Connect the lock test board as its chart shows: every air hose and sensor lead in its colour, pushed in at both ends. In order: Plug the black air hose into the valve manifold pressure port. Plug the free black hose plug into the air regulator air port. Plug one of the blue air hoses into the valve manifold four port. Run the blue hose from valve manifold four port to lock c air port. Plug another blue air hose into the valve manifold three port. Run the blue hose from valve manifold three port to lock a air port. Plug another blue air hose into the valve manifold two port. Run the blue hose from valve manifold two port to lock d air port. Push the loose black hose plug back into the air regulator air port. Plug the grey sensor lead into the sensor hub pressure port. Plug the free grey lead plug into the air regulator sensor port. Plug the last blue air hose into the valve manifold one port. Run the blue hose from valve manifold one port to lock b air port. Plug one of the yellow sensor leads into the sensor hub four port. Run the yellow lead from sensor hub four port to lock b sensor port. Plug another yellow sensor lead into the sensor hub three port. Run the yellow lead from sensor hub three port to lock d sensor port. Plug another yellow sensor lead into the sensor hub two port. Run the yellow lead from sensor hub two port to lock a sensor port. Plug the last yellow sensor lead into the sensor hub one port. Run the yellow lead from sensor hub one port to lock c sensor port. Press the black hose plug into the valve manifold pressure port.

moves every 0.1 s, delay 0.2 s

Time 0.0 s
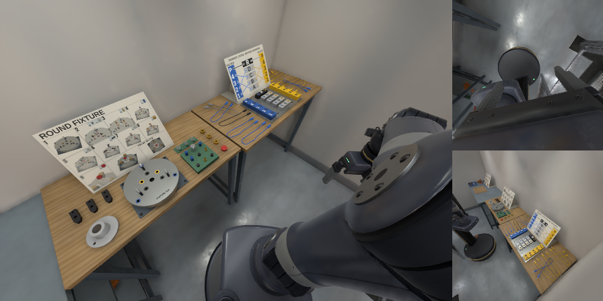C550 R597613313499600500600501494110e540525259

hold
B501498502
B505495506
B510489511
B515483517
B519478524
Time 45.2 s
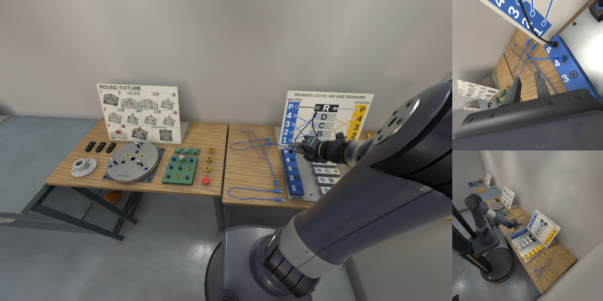C550 R571625360463565567563570468030e554526275

R492500489491530524500
R492501487491530525500
R492502486491530525500
R493503484491530525500
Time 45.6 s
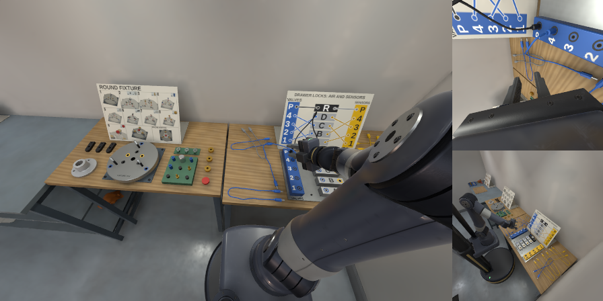C550 R567625356471563572514577438030e548525268

R494505482491530525500
R494509481492530525500
R494512480492530525500
R494516479492530524500
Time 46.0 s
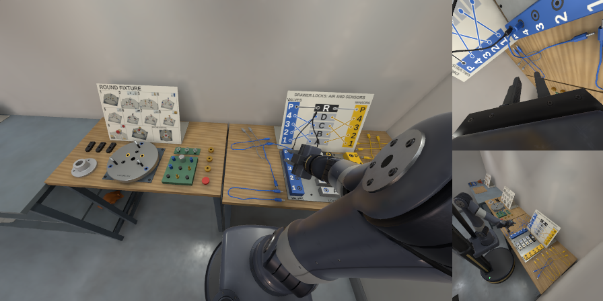C550 R564627349480564574456562435030e542525261

R494520478492530523500
R494524477493529523500
R495526478494525520500
R497519486496516512500
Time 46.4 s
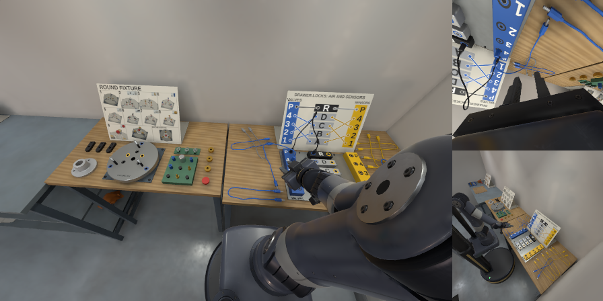C550 R561636338491568573410526464030e540525258

R499508495498506505500
hold
R500500500500500500500
hold
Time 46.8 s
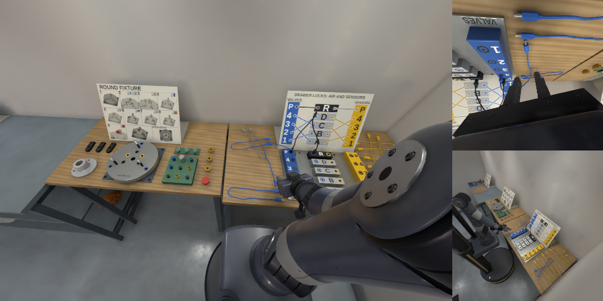C550 R560641334493570571404514477030e542525261

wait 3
R501500500
hold
R501500501
hold
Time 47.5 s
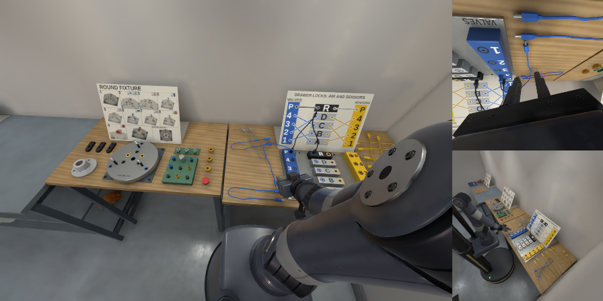C550 R560641334493570571404514477030e542525261

hold
hold
R497498504501496499500
R493495509501490497500
R487492517502481495500
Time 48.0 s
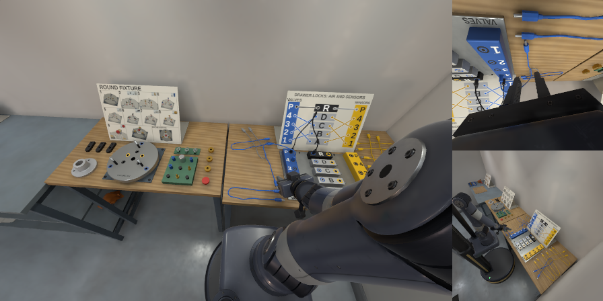C550 R560641335492569572404515475030e543525262

R482490523504473494500
R477490524505468493500
R474492522505465493500
R472494518504462493500
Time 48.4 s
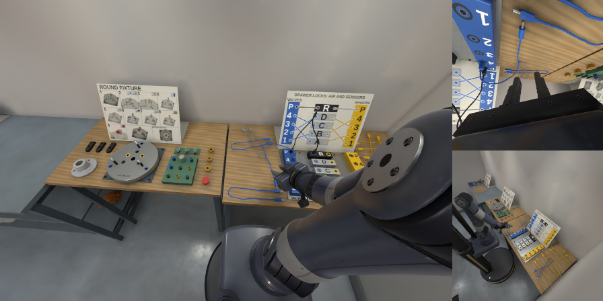C550 R552637344473568568421525443030e546525266

R474496513504462493500
R476497508504462494500
R478498504503461495500
R481498499502461495500
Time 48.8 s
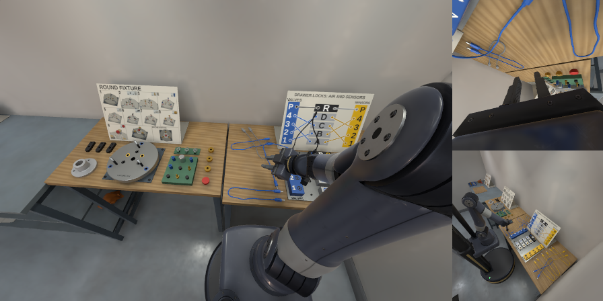C550 R540635350446568549467536413030e550526277

R486499495501462495500
R491499492499462495500
R496499491498463495500
R501500490498463495500
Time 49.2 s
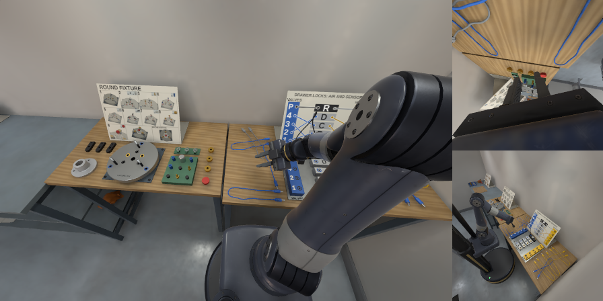C550 R533635348433573513524538411030e553529287

R506501490497464495500
R511503491495466495500
R514505493494467494500
R518507495493468494500
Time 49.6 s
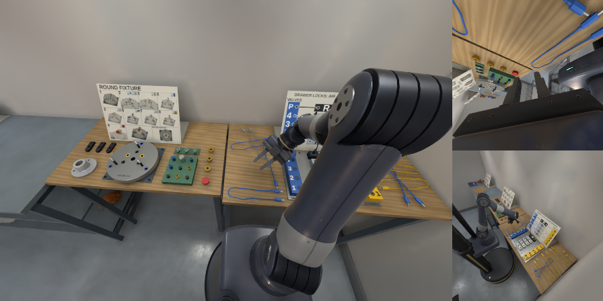C550 R536635343443578474570530435030e553533298

R520509497492470494500
R522511499492472494500
R523513501492474493500
R523515504491476493500
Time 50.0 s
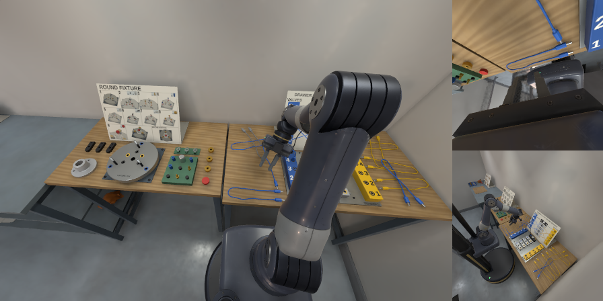C550 R546640342473577442596516476030e552539310

R522515507491478493500
R520515508492480493500
R518514507493483493500
R513510505496489494500
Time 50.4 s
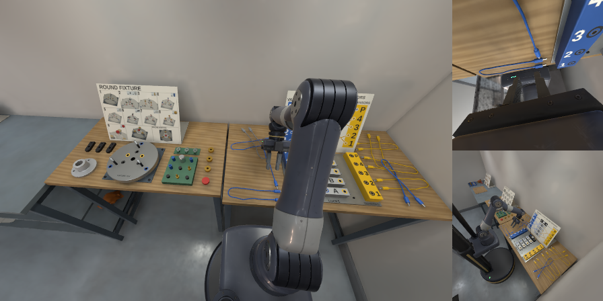C550 R554646345498571429600506503030e549549323

R508505503498493496500
R504502501
R501500500499499500500
hold
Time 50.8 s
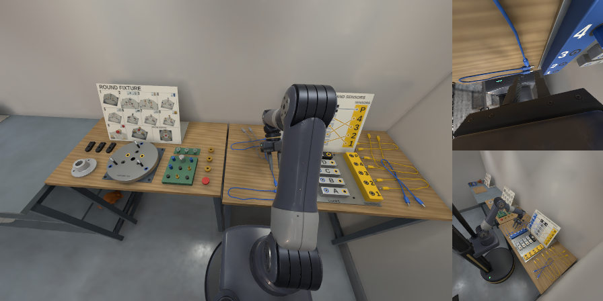C550 R558650347511567427599500515030e548553327

R500500499
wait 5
R501499498
hold
hold
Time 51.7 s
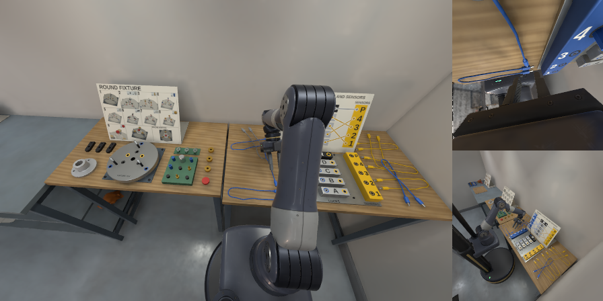C550 R558650347511567426599500515030e548553328

hold
R500503495501501500495
R501507490
R503512485500502500500
R503516481500503500500
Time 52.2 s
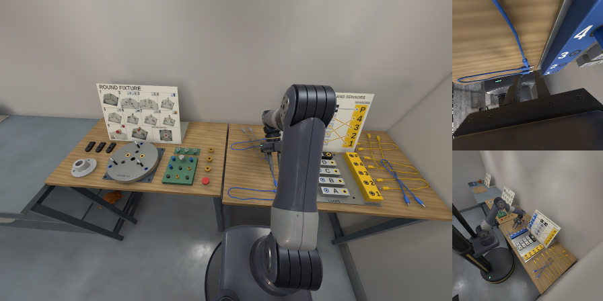C550 R558651345511567427599500515025e548553327

R502517481
R502516485500502500500
R501514490
R501512494
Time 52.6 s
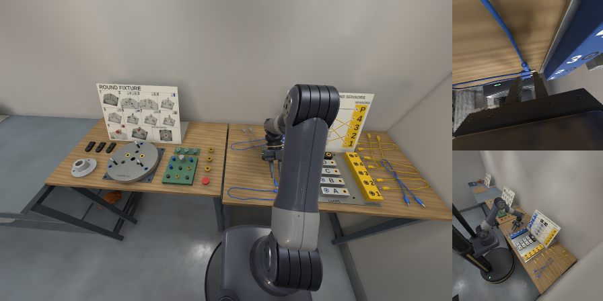C550 R559658338509567426599500512025e550553328

R501509497
R501505498
R500502498
R500501499
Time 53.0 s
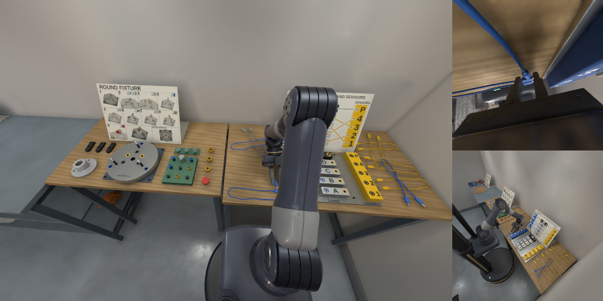C550 R559662336508567426599500510025e550555329

hold
hold
R500499499500500500475
hold
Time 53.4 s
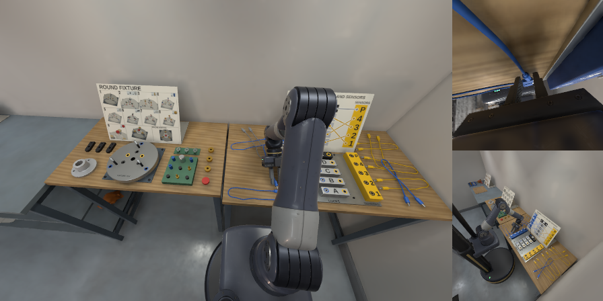C550 R559663336508567426599500510025e550555329

hold
hold
hold
hold
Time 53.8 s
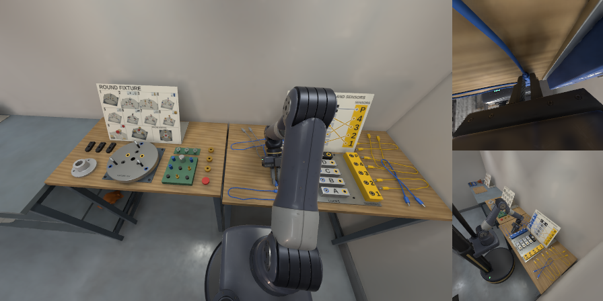C550 R559663336508567426599500510012e550555329

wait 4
R500496499
R501490499
R501481499
R502472500
R503464500501499500500
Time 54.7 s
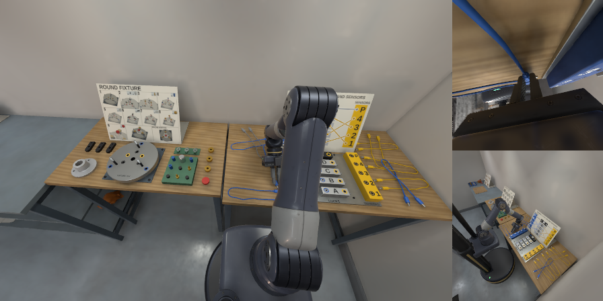C550 R559659336508567426599500510012e550553327

R504458500
R505453500501499500500
R507451501502499500500
R509450501503499500500
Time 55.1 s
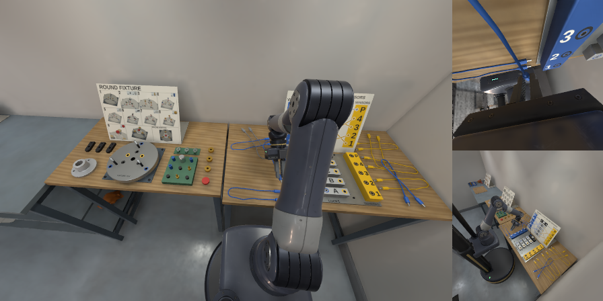C550 R560644337508568427599500511012e550544317

R511450501503499501500
R515448503506499501500
R519449504508498501500
R524454505512497501500
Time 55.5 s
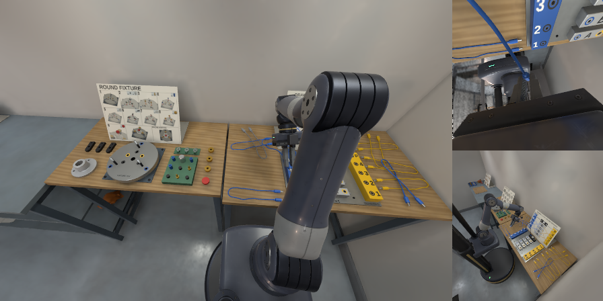C550 R565622338509572431599501513012e550535304

R530461506516497502500
R535472507519498503500
R537483508522497503500
R535493508524497504500
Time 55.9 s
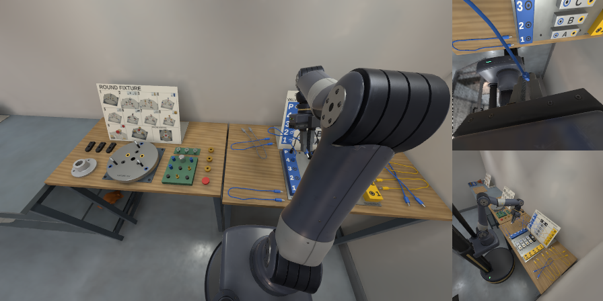C550 R576603341508585448599501517012e551530290

R533500508525497504500
R531507507525497504500
R529512507525497505500
R526518506525498506500
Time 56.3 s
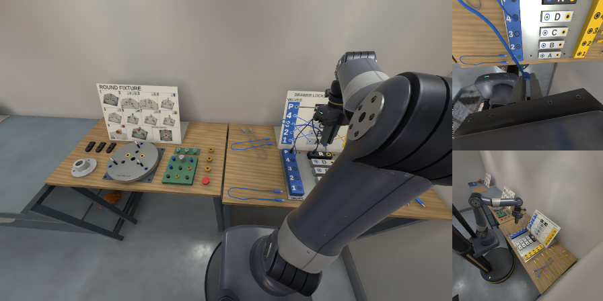C550 R591601345503598482598500521012e552527279

R524524506526498506500
R520528505525498505500
R517532504524498505500
R514535503523499505500
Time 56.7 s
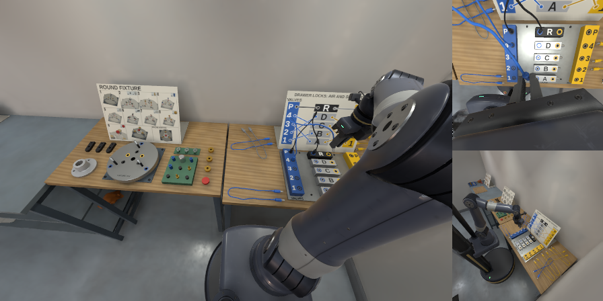C550 R602609348494598520597501525012e554526274

R512536503521499506500
R509535502519499505500
R507535501517499504500
R504533500512499503500
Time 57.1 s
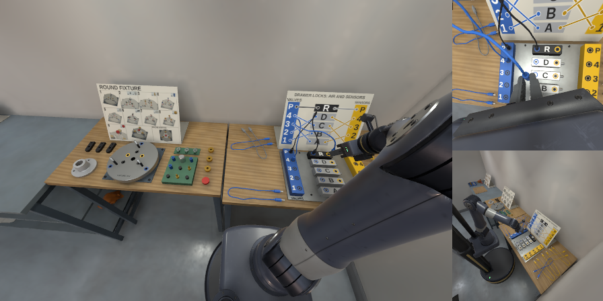C550 R609626350485583553596500527012e563528277

R502531501508499502500
R500528501504500501500
R499524500502500501500
R499517500
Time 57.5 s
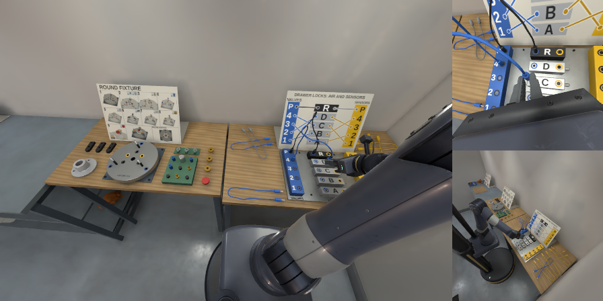C550 R611638350482575564596500528012e574533282

R499510500
R499505500
hold
hold
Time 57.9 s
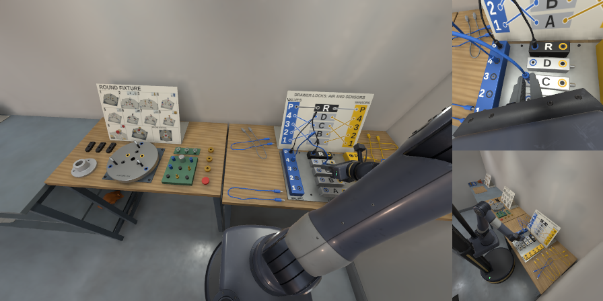C550 R610645350481574564596500528012e578535284

hold
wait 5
R500502501
R500504501
R501506501501500501500
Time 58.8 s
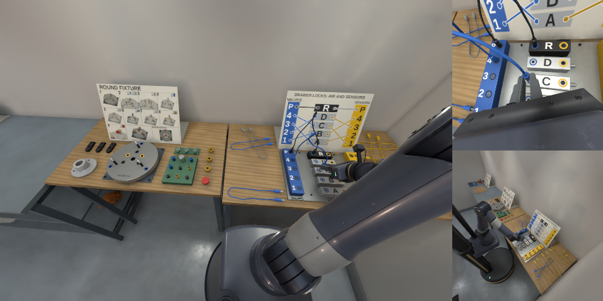C550 R610646350481574564596500528012e578535284

R501507500
R501508500
R500507500
R499505499
